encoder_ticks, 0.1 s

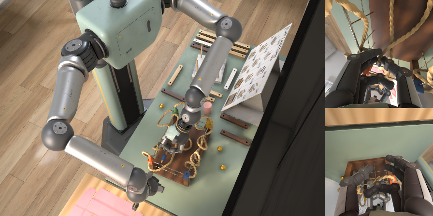R joints 103 53 -125 83 -65 38 -78, 507 -332 97, -22 40 -89, -94 -34 8, 27, tips 0 -23 145, 23 24 147, 0 21 146, -23 -21 97. L joints 96 0 -111 86 -44 17 19, 459 -184 105, -16 -43 -89, 92 25 -29, 4, tips 0 12 146, 23 -2 142, 0 -9 146, -23 22 97. Torso joints 721. Base. Camera 928 -590 1442, -40 34 -85, 72 69 -6
3218,2649,624,2996,1306,2475,1161,27,0,-23,145,23,24,147,0,21,146,-23,-21,97,3135,2053,784,3024,1551,2245,2268,4,0,12,146,23,-2,142,0,-9,146,-23,22,97,721,0,0,2048

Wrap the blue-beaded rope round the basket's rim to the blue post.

3208,2631,624,2988,1304,2485,1159,27,0,-24,145,23,25,146,0,22,147,-23,-21,98,3130,2038,783,2996,1552,2260,2258,0,0,10,144,23,-1,141,0,-4,144,-23,22,98,721,0,0,2048
